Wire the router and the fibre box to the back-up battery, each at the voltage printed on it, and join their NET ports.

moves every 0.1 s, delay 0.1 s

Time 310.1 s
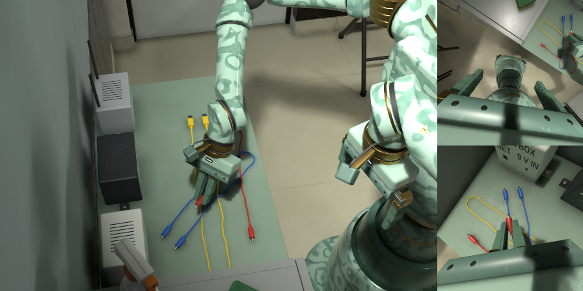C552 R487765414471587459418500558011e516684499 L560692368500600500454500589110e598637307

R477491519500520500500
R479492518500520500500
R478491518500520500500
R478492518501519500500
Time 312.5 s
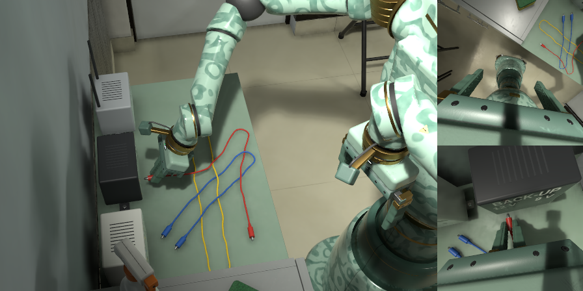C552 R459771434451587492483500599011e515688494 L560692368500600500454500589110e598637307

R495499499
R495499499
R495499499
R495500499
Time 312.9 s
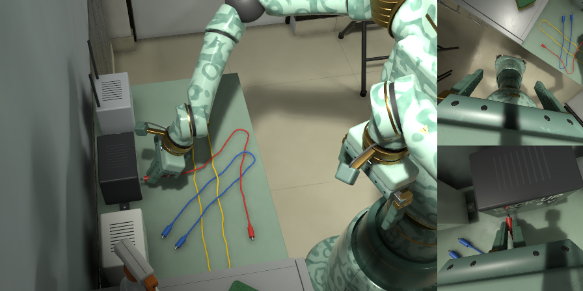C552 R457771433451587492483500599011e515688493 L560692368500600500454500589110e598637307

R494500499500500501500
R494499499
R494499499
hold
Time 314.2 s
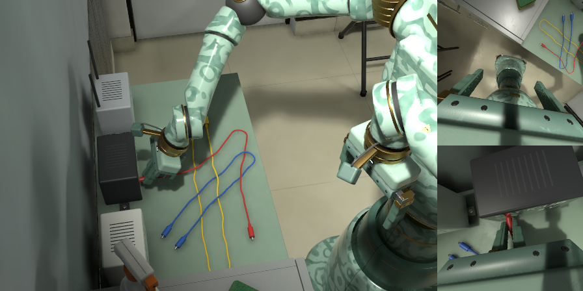C552 R455771433451587492483500599011e515689491 L560692368500600499454500589110e598637307

R492499499500500500500
hold
hold
R491500499499500504500
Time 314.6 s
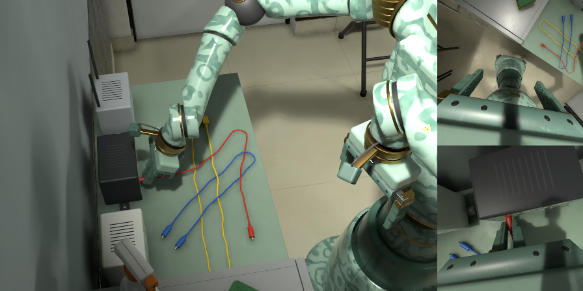C552 R455771433453588492483500599011e514688490 L561692368500600499454500589110e598637307

hold
hold
hold
R495500499
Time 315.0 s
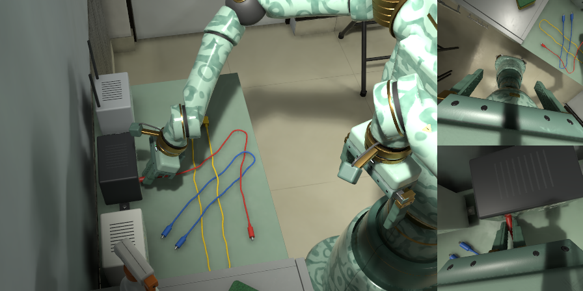C552 R455771433452587492483500599011e514688491 L561692368500600499454500589110e598637307

R498500500500500502500
R500500500
R501500500
Re499497499
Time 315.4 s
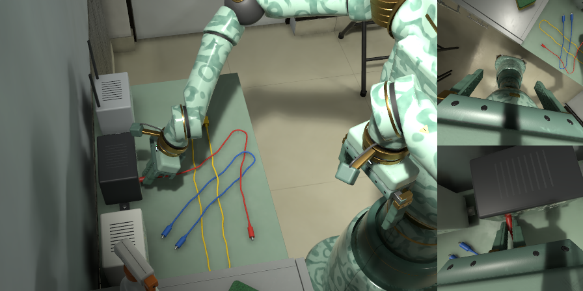C552 R455771433451587492483500599011e514688491 L560692368500600500454500589110e598637307

hold
hold
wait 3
R502500500
hold
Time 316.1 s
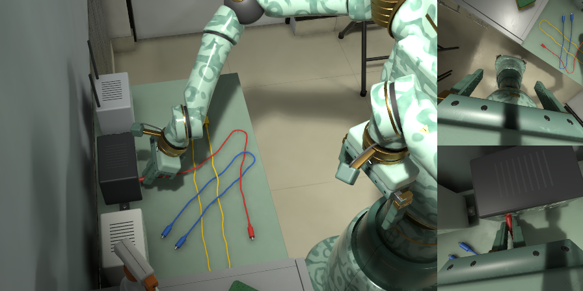C552 R455771433450586492483500599011e514688491 L560692368500600500454500589110e598637307

hold
R502500501500500499513
hold
hold
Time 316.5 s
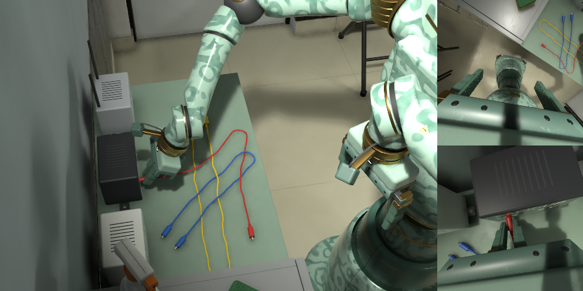C552 R455771433451587492483500599024e514688491 L560692368500600500454500589110e598637307

R501499500
R502495500
R504489501
R507485500500498500500
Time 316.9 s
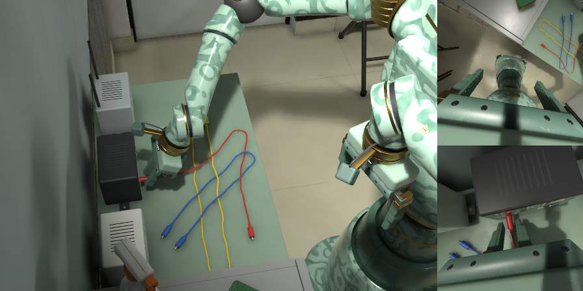C552 R456770433451587492483500599024e514687492 L560692368500600500454500589110e598637307

R510484497500496500500
R511487492500492500500
R510492486500488500500
R509497482500485500500
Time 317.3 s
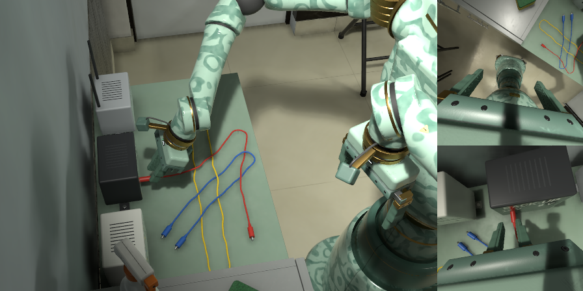C552 R460764431452587488475500597024e515684495 L560692368500600500454500589110e598637307

R510499479500483500500
R510501479499482500500
R510501479499481500500
R510501479500481500500
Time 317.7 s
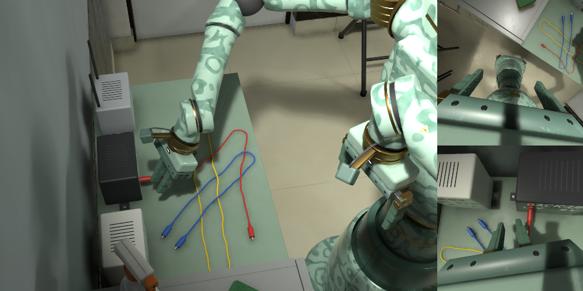C552 R464764422456587476452500588024e514684494 L560692368500600500454500589110e598637307

R510501479500482500500
R510501479500482500500e497497491
R510501479499482500500e496496490
R510501480499482500500
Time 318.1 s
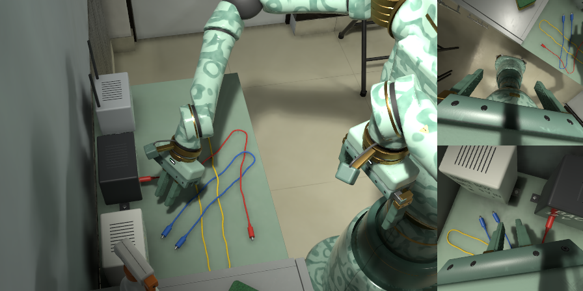C552 R467765413464587466431500572024e513684491 L560692368500600500454500589110e598637307

R510501481500483500500
R509500484500485500500
R508500487500488500500
R504500492500493500500
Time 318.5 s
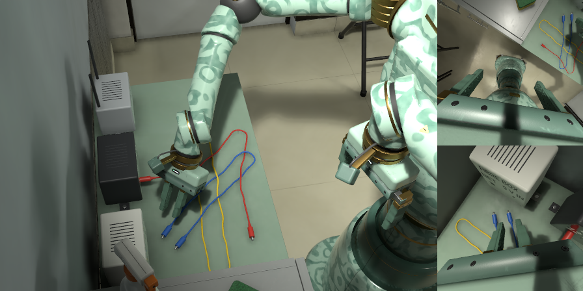C552 R471766406473587458416500554024e512684487 L560692368500600500454500589110e598637307

R502500496500497500500
hold
hold
hold
R499507500
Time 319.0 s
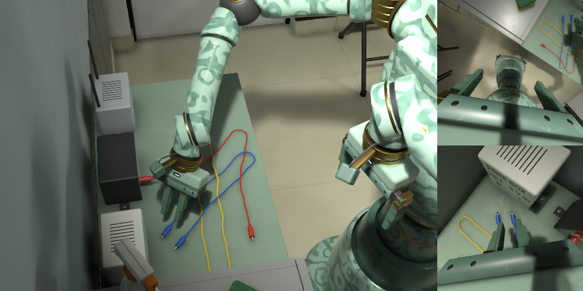C552 R472766404475587457414500550024e512684486 L560692368500600500454500589110e598637307

R497515499
R496521497
R495523497500499500500
R496522497
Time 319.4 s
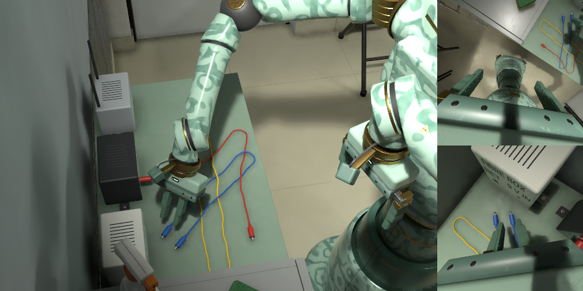C552 R471771404475587457414500550024e512687483 L560692368500600500454500589110e598637307

R496517497
R497511497
R499507497
R499504498
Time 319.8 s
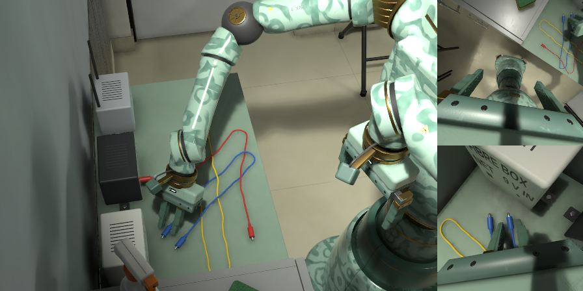C552 R469779402475587457413500550024e513692478 L560692368500600500454500589110e598637307

R499503499
hold
hold
hold
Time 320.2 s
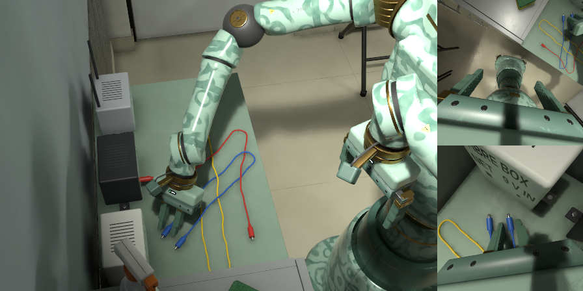C552 R469779402475587457413500550024e513693478 L560692368500600499454500589110e598637307

R500503499500500500476
hold
hold
hold
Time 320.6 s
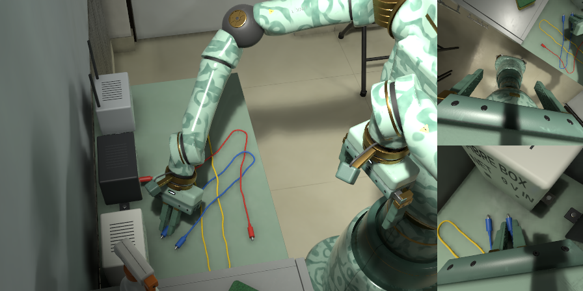C552 R468779402475587457413500550011e513693478 L560692368500600500454500589110e598637307

R501499499
R501492499
R500484502500501500500
R499478507500504500500
R498479516500507500500e498483517
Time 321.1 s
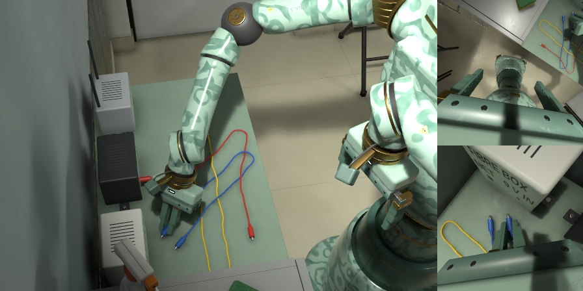C552 R468776402475587457414500550011e513691479 L560692368500600500454500589110e598637307

R496482525500512500500
R494486533500515500500
R494487536500517500500
R494487538500518500500
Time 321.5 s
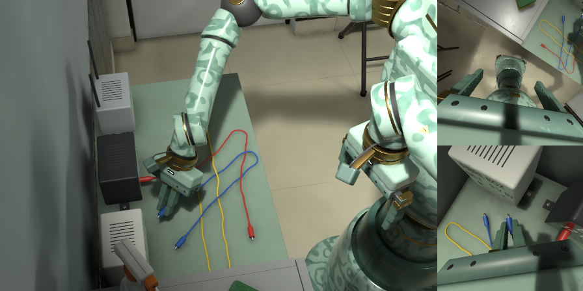C552 R467769411468587461422500563011e513685488 L560692368500600500454500589110e598637307

R494487539500519500500
R493488539500519500500
R493488538500519500500
R494488539500519500500
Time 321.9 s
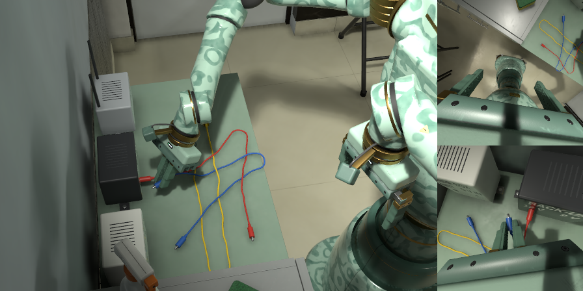C552 R464764427459586470442500581011e516682500 L560692368500600500454500589110e598637307

R495488539501518500500e508490520
R494487539501518500500
R494487537500518500500
R496490532500515500500
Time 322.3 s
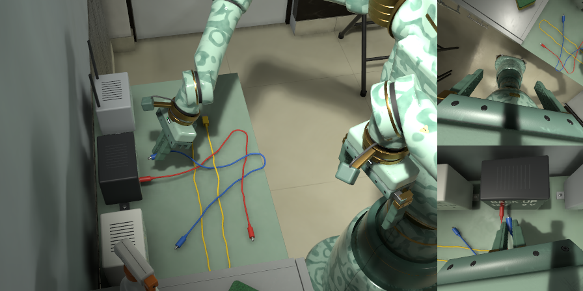C552 R462759444453586483465500594011e520679509 L560692368500600500454500589110e598637307

R497492525501512500500
R498495516501508500500
R499497507
hold
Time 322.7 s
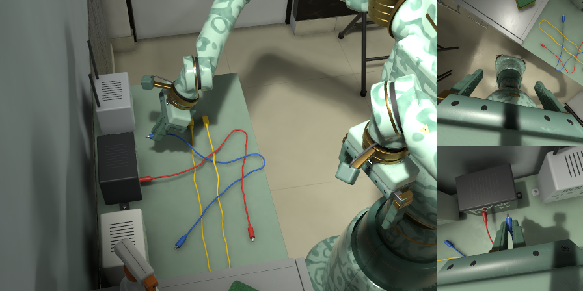C552 R461755454450586491483500598011e523677514 L560692368500600500454500589110e598637307

hold
hold
R500510498
R499520495
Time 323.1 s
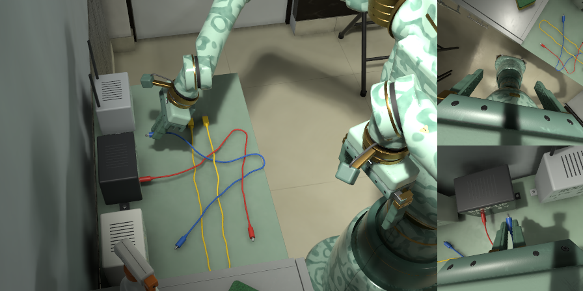C552 R461755455450586492483500599011e523677514 L560692368500600500454500589110e598637307

R497529493
R496531493
R496526494499500500500
R496516496
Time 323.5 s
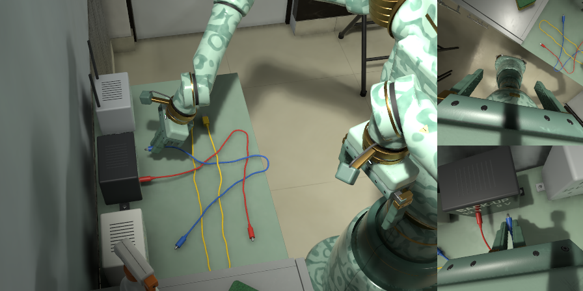C552 R459768452451587492483500599011e520682509 L560692368500600500454500589110e598637307

R495507498
R495503498
R495500499e496498494
R495500499
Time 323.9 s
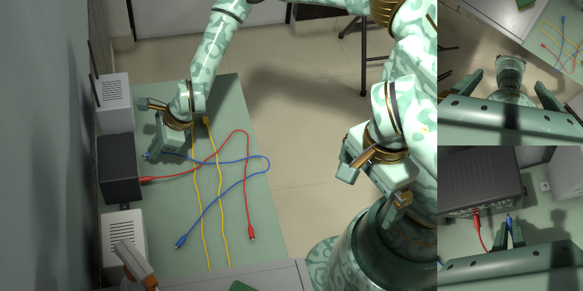C552 R457771451451587491483500599011e519685506 L560692368500600500454500589110e598637307

R495499499
R495499499
R495499499
R495499499
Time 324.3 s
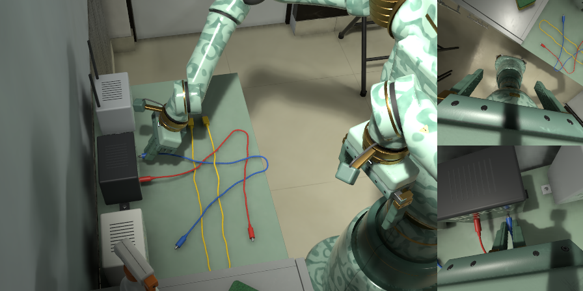C552 R454771451451587491483500599011e518684504 L560692368500600500454500589110e598637307

R494499499
R493499499
hold
hold
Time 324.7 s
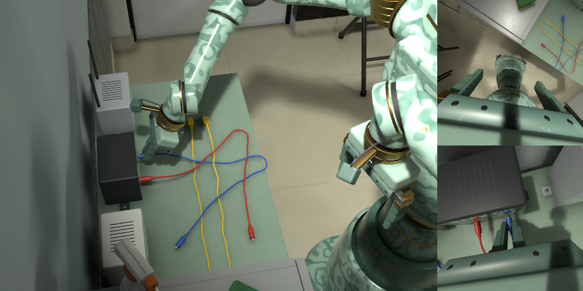C552 R454771450452587491483500599011e518685503 L560692368500600500454500589110e598637307

hold
R492500499500500503500
R490501498499500504500
R490501498499500504500
R490500498
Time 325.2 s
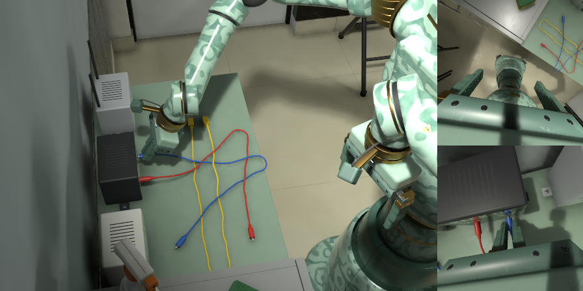C552 R453771450450586491483500599011e518685502 L561692368500600500454500589110e598637307

R490500498500500501500
R490499498500500500500
R490499498500500499500
R490499498500500500500
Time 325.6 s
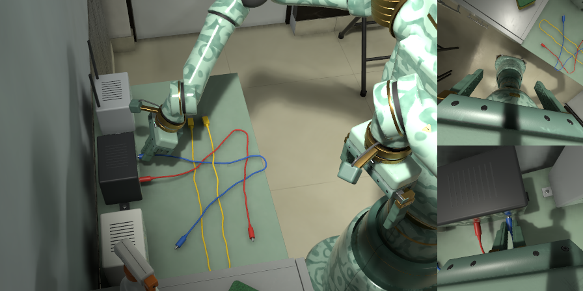C552 R453771450452587491483500599011e518685502 L561692368500600499454500589110e598637307

R490499499500500501500
hold
hold
R492499498499500504500
